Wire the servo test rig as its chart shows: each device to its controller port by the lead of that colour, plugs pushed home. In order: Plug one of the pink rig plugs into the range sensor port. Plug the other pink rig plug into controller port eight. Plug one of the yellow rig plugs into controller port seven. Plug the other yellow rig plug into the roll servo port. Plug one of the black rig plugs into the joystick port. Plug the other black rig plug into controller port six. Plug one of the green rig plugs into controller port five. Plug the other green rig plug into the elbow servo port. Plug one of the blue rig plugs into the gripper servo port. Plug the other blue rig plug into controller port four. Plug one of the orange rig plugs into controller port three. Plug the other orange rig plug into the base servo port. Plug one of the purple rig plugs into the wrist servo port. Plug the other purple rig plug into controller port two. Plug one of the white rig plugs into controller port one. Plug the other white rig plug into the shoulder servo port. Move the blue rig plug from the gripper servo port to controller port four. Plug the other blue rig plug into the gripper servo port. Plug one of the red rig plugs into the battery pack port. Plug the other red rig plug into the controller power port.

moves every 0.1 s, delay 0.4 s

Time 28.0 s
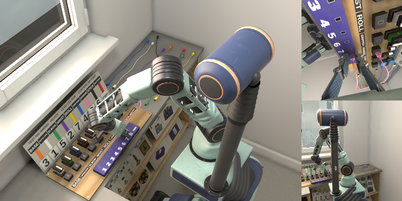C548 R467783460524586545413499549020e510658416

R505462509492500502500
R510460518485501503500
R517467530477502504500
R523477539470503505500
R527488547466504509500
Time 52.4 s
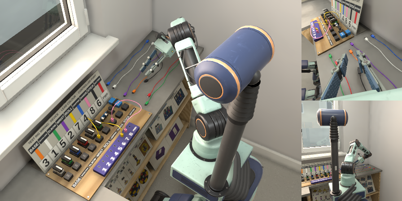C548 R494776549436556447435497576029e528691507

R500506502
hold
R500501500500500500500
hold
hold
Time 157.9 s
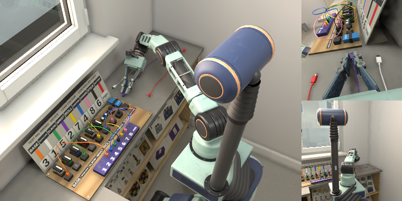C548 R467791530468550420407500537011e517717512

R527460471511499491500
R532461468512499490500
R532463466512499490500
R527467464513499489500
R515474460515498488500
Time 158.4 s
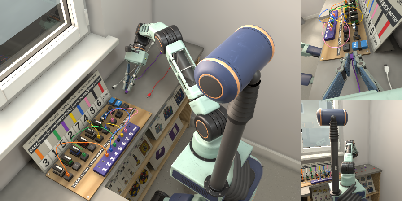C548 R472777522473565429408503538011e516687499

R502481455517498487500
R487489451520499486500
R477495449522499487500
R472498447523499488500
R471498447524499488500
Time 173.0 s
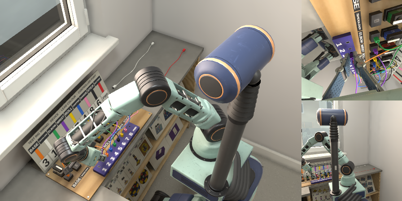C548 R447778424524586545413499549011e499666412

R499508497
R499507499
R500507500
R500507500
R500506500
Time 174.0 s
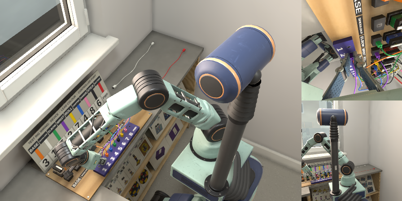C548 R447782423524586545413498549011e497668411

R500508501
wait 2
R500503501
R499501500500500500510
R499501500500500501509
hold
R501499501500500500500
hold
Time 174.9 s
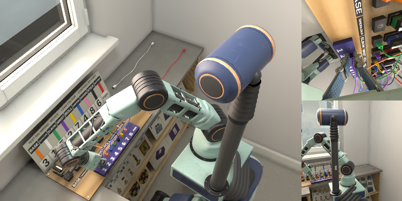C548 R447783423524586545413498549011e497668411

R500495500
R500489500
R500478501
R500469503499500501509
R501459510496500503500
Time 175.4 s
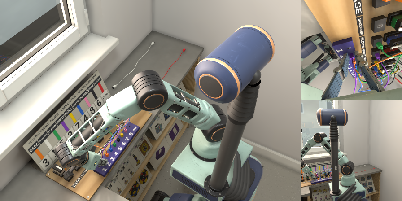C548 R447783423524586545413498549020e497668411

R501456519493500505500
R502458530489501508500
R503466540487501510500
R504476550484501511500
R504487554483501511500
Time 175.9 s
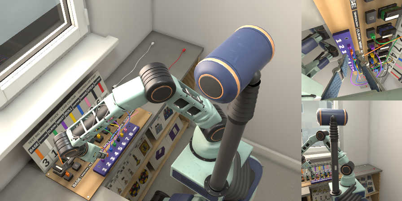C548 R447770425521588543413497549029e504661415

R504495558482501511500
R504498560482501512500
R503500562482501512500
R503500562482501512500
R503500563482501512500
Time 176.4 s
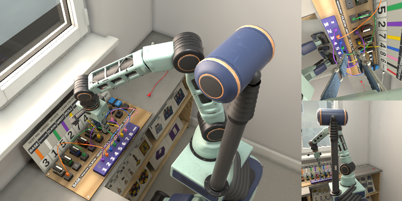C548 R448754448504598518414494551029e526648431

R504499562482501513500
R503499563481501513500
R503500563481501513500
R504506558482501512500
R507512555482501513500
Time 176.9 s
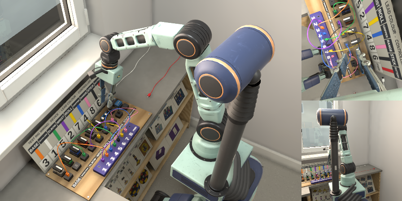C548 R451753482482597484417494556029e528648446

R509523549481501513500
R511534543480500512500
R511542537481500511500
R510546533482500510500
R504543529485501509500
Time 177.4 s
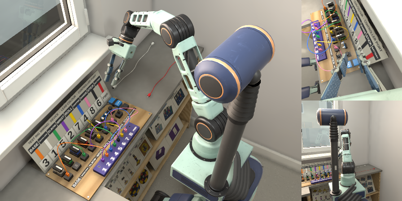C548 R454755515460579453420495559029e520663476

R497539528489501506500
R491531523494500504500
R489525519496500502500
R490516513
R493510507499501500500
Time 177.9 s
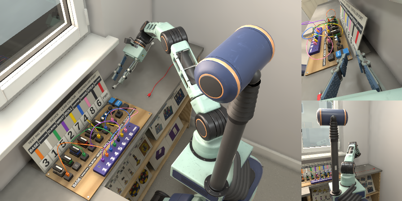C548 R459776536447550431420499561029e522701509

R495504503
hold
hold
hold
hold
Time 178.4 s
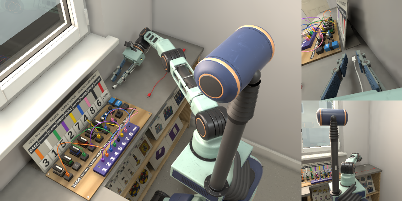C548 R456788545445542428420500560029e523731516

R500500499500500500490
R499502498
R498503497
R498504496
R499504498
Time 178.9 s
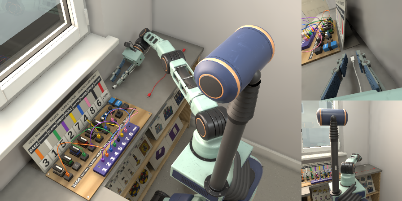C548 R455788545445542428421500561029e523733516

R500506500
R500506501
R500506500
R499505499
R499505498
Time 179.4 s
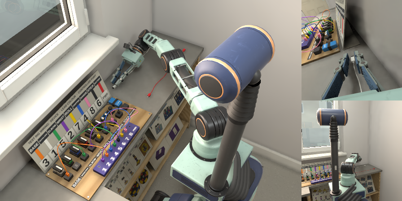C548 R455789544445542428421500561019e522731516

R499505497
R500500500
hold
hold
hold
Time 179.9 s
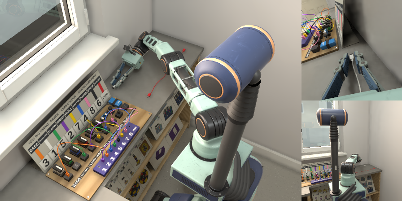C548 R454792544445542428421500561019e522734516

hold
hold
R500500500500500500481
hold
hold
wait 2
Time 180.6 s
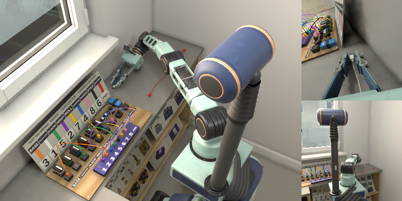C548 R454792543445542428421500561019e522734516

hold
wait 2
R503497498501500500500
R507494494502500499500
R513488488504500497500
R519483483506499496500
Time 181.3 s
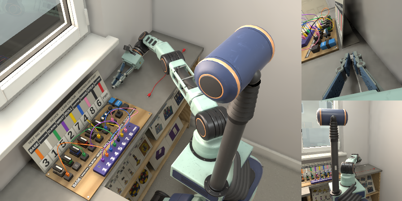C548 R454792543445542428421500561011e522734516

R527477477508499495500
R533474471509499494500
R537470466509498493500
R540469464509498492500
R542469464508498490500
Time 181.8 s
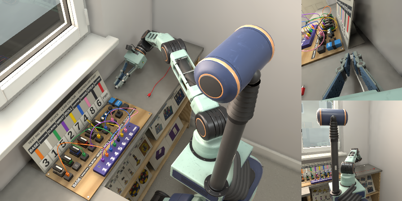C548 R460787539446547431421499561011e523712514

R543467463507498489500
R542468463506497488500
R539470462506497487500
R527475460507496485500
R513480457508496484500
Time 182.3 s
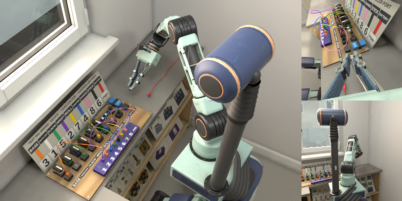C548 R479772522453565440421498561011e528673494

R496487453510495482500
R482493449512494481500
R472497447514493481500
R468498447515493483500
R467499446516493486500
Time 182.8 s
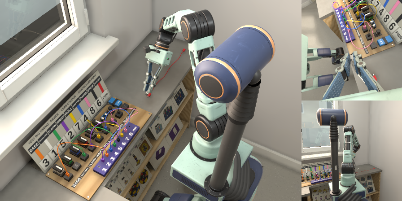C548 R496757500473582449419509558011e536651464

R468499447516494488500
R469498446517494489500
R468498446517494490500
R467500447517494493500
R465501448518495494500
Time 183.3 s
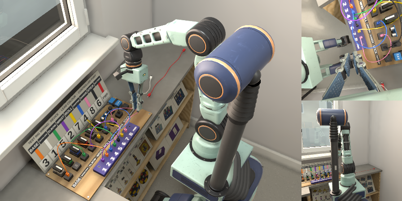C548 R481755471507596473418521553011e538645443

R463504450518496496500
R461508452517496498500
R466514460514497500500
R471520467511498502500
R479528477508499504500
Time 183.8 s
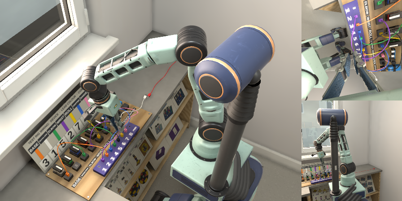C548 R463754442526596507416519550011e525648435

R486534485505500505500
R492534491503500504500
R494531495501500503500
R496522497
R498512498
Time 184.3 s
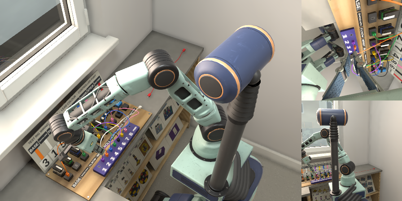C548 R446764421525591533413507549011e504660423

R499505499
R500502500
hold
hold
R499504498501500500500
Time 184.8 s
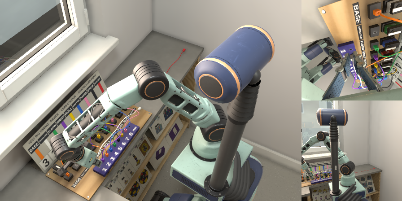C548 R443778418522591535413501550011e498665419

R499507496502500501500
R499508497
R500506500
R500507501
R500508500
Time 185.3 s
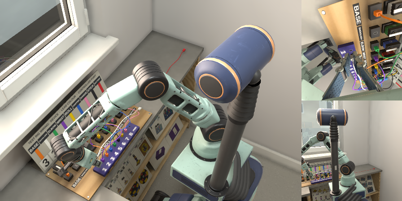C548 R443779417521591535413501550011e497666418

R501506500
hold
hold
R500507501
R500509501
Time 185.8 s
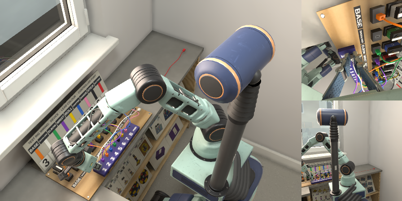C548 R443782417521591537413500550011e496667417

hold
hold
hold
R500502501
R500500500499500500510
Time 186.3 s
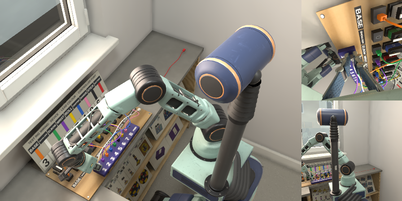C548 R443783416521591537413500550011e495668417

R500500500500500500509
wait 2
R500499500
R500495500
R500489500
R500479501499499500500
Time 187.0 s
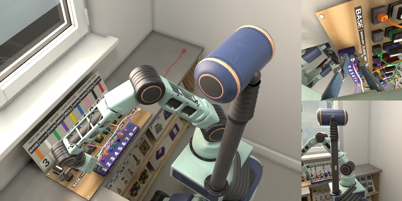C548 R443784417521591537413500550020e495668417

R501470502499497499509
R503461507499492497500
R506456512498486494500
R510456519496478490500
R513463525495472486500
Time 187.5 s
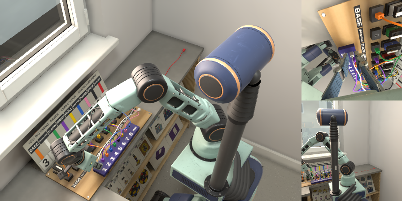C548 R443779417521591536413500549020e498666417

R515475531494468484500
R517486534493467483500
R518493537493467483500
R518498536493467483500
R518500536493467482500
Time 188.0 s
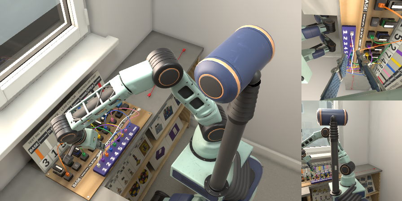C548 R447757425521590538403515518029e509656424

R519500537493467482500
R519500537493467483500
R519500538493466483500
R519500537493466483500
R518500536493467483500
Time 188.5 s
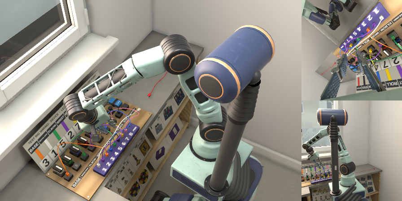C548 R457753444525588539421542456029e517651432

R518499537493467482500
R518500537493467482500
R518503536493467483500
R516506532493467483500
R514513528493467482500
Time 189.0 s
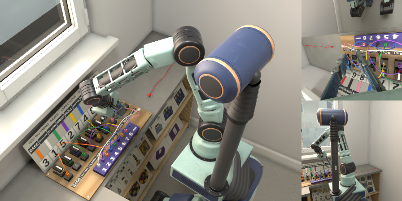C548 R467753465526586543478549416029e526648437

R512521523493468481500
R510528520493469481500
R507533516493471483500
R506535513494476486500
R506536512496482489500
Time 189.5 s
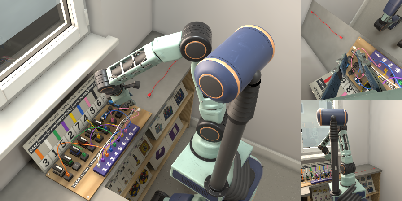C548 R476756483525584547546533417029e531647440

R505532510498488493500
R505527508498492496500
R503518505499496498500
R502512503500498499500
R500505501500499500500
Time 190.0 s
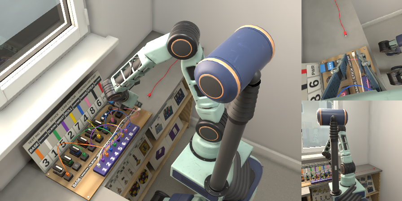C548 R481774492527582550585504448029e522651447

R500501500
hold
hold
R500501500500500500490
R500503501
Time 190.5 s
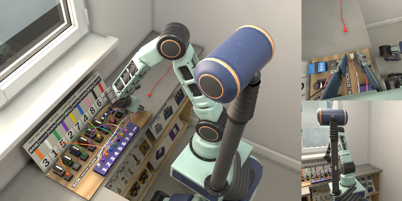C548 R482783495526582551589499455029e516654451

R501505502500499500500
R501506502
R501506501
R500505500
R500505500
R500506500
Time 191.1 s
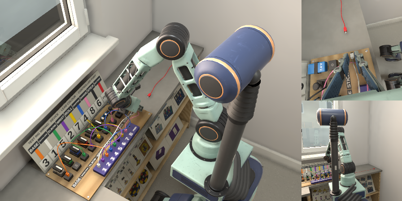C548 R482784495526582551590499456019e515655451

R500506500
R500505501
R500503501
R500500500
hold
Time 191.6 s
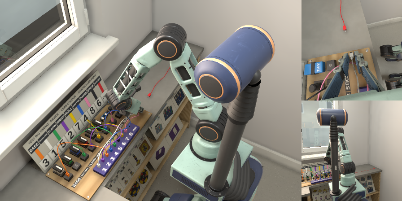C548 R483787495526582551590499456019e513656452

hold
hold
hold
hold
R500500500500500500481
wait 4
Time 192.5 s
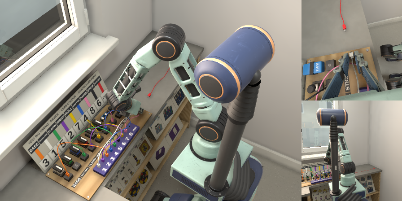C548 R483788495526582551590500456019e512657452

hold
R499495500501503502500
R498490499501506505500
R497482497502512508500
R495474496504517511500
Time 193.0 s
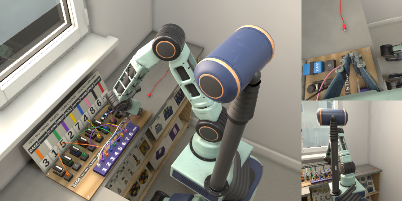C548 R483788495526582551590500456011e512657452

R493467495505523514500
R494466495505526515500
R494466495505528516500
R493468494505528517500
R491472491506528516500
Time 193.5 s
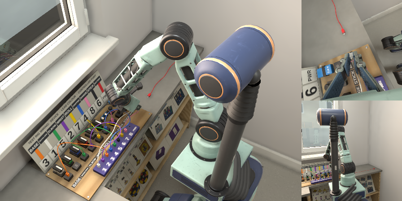C548 R481779494524583550577514438011e518653449

R488477487506529515500
R483485480505529515500
R479491474505529514500
R475496469505530514500
R474500468505530514500
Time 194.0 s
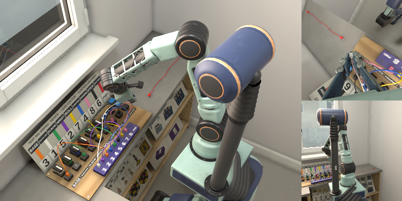C548 R476761490523586546527540412011e529648443

R473500467505531514500
R473500467505530513500
R473500466505530514500
R474500466505530514500
R473500466505530514500
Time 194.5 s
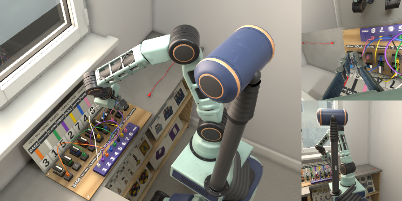C548 R464758474525588541466548419011e523649440

R473500467505530514500
R473500466505531514500
R473500466505530514500
R473500467505530514500
R474500467505530514500
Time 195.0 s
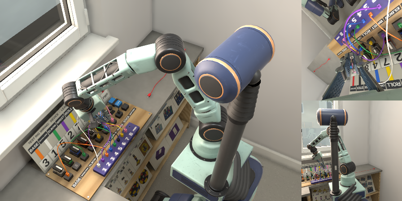C548 R449758456524590536418539458011e512654436

R474500467505529514500
R474502467505528514500
R477508472504524512500
R480516476503519509500
R485525482501511506500
